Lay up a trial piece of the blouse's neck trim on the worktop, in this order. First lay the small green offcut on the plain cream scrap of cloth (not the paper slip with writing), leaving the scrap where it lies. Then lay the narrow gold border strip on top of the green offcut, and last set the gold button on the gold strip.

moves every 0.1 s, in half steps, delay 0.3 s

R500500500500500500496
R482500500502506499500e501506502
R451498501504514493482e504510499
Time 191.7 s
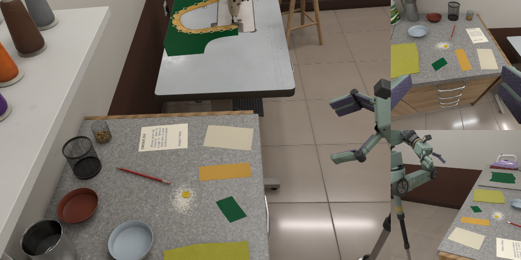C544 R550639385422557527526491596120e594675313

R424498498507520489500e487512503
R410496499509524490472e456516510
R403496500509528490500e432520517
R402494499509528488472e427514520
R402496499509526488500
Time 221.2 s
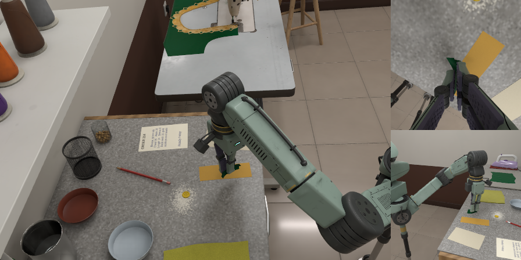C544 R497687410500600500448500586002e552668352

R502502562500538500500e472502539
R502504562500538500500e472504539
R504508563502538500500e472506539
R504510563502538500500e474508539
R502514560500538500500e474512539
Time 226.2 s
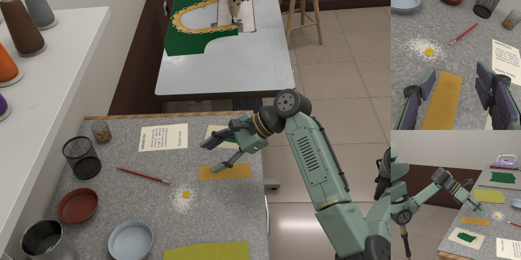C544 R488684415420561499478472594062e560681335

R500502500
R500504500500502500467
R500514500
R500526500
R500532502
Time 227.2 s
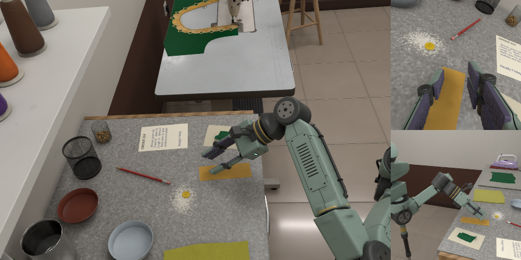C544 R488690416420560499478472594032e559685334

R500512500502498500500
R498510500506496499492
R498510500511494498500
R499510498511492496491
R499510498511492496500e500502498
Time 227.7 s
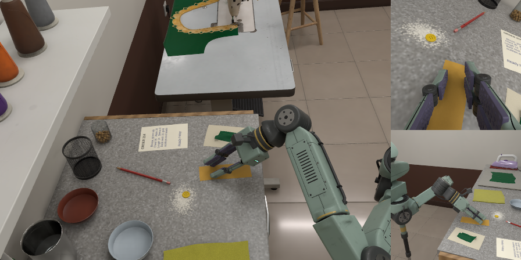C544 R488696415419559499478471593025e559687333

R499510498513490497492
R499510496515488497500
R499510496513490499496
R499510498509492498500
R497510497505494497500
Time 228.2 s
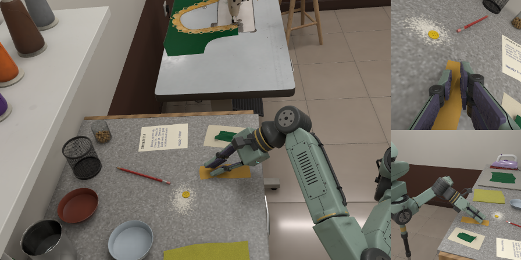C544 R488696415420559500472462588011e559688332

hold
R497508497500498498495
R496506499
R498504500497500497500
R498498501486510497500
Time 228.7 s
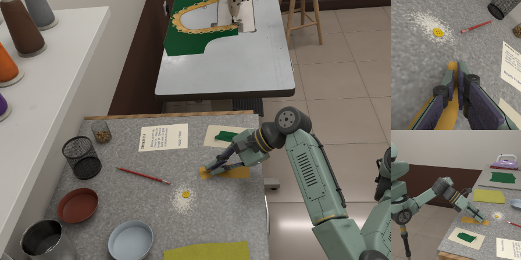C544 R488696415420559500466454582005e559690332

R498492501474518498500
R499484504469522499500
R503482507469524499500
R505478505469524501500
R505474505469522501500
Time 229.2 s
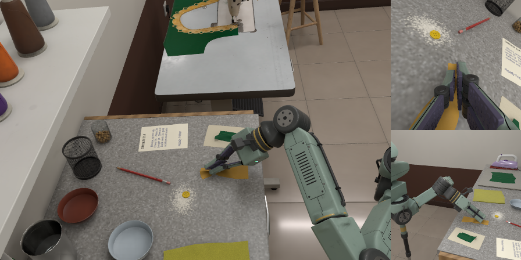C544 R488695415420560500471462588002e559688333

R507472506469522499500
R509474506471522499500
R505484503482514500500e510482502
R502494500
hold
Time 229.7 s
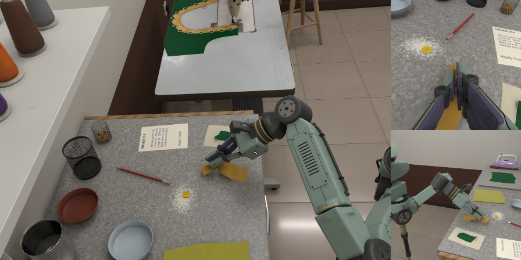C544 R489689417420560499491489599002e560682334

hold
hold
hold
hold
hold
hold
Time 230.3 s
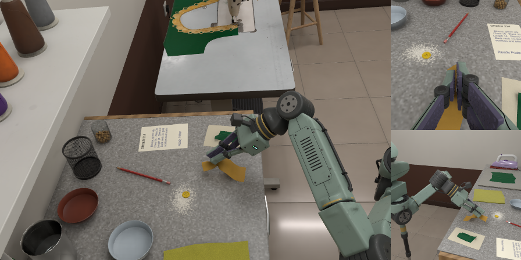C544 R490687417420560499497497600002e561680335

hold
R518474500500504500500
R536448503500508500500
R553438513500508500500
R560444525500508500500
R567454539498508501500e506464518
R569464547498510500500e505460524
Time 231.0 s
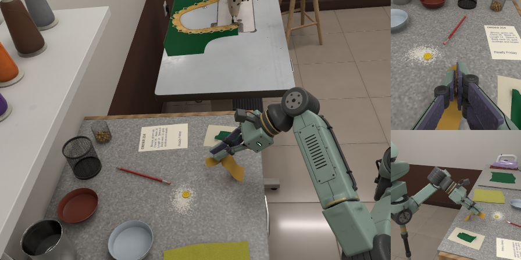C544 R493682417420560502500497600002e563679334

R566474559500510500500
R562482566500508500500
R553492570500508500500
R543496570500508500500
R530502563500508500500e475478543
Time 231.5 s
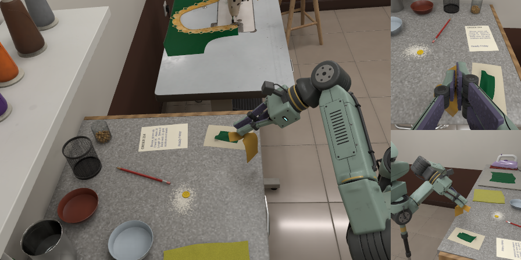C544 R509671426420560507507497600002e564670339

R519508552500506500500e464494541
R496524532e466510523
R475538517e476518505
R459546507e474530498
R453546505e456546502
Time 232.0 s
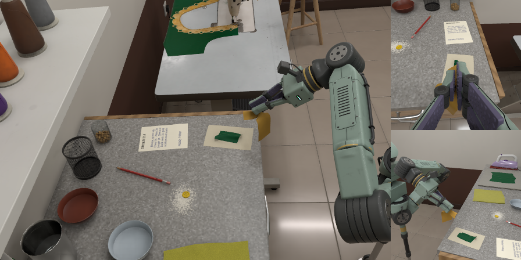C544 R521670444420559512514498599002e558662351

R447544506e456548502
R447542508e473534500
R445538507e484524496
R445536505500502500500e486522497
R445534505
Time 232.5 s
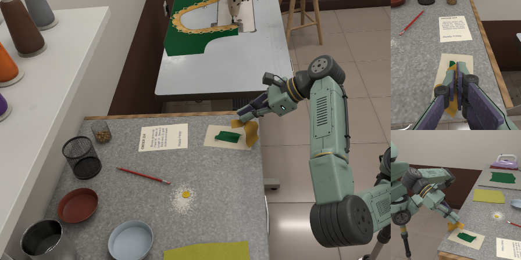C544 R511681447421560513514497599002e549671353

R451532507e474536504
R459528507e467548511
R470522505502500500511e475536509
Re489518504
R498500501500500502522
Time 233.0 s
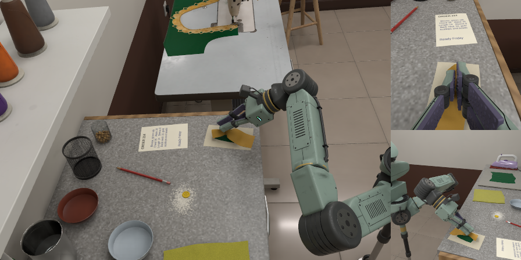C544 R497690449421560513515498599002e544678353

R502496500
R502496500500500500519
R502496499500500500500
hold
R500498500
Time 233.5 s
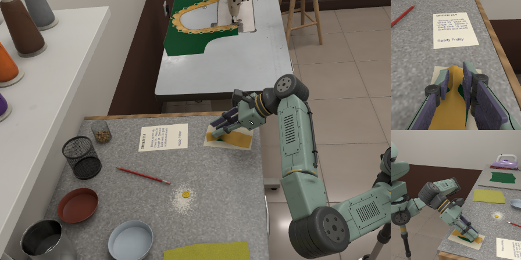C544 R493693450421559513515497599025e541682354

R500498500
hold
hold
R492480484498500489500
R484464465497500479500
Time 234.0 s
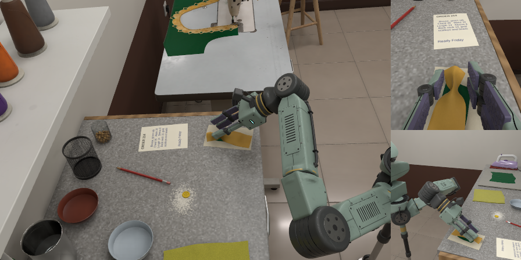C544 R493692450421559513515497599036e541682354

R474464446497500470500
R471478440495500468500
R467486432494500466500
R467492431494500466500
R467498432494498466500e502494500
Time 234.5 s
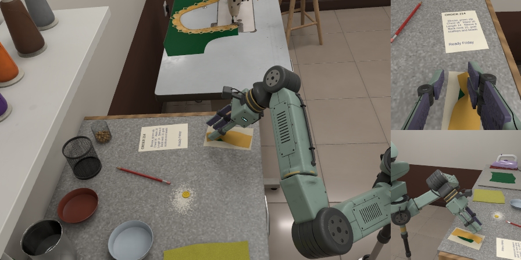C544 R489686442431572512515497599036e542681353

R467502432494498466500e501490506
R467504431494500464500e497492512
R467510432494500466500e494492515
R469512433494500466500e500478516
R469514433492500465500e499474522
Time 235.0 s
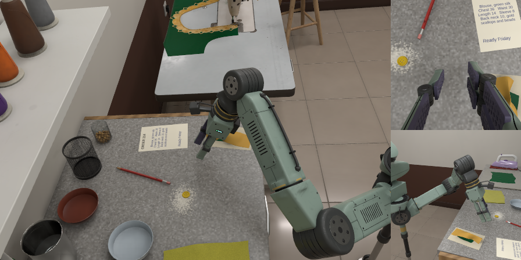C544 R480685424458590508514498599036e542681353

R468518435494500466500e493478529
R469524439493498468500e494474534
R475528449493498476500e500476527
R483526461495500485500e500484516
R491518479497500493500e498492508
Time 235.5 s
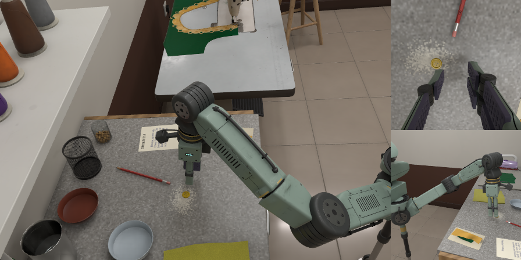C544 R471689406489599503514498599036e541677359

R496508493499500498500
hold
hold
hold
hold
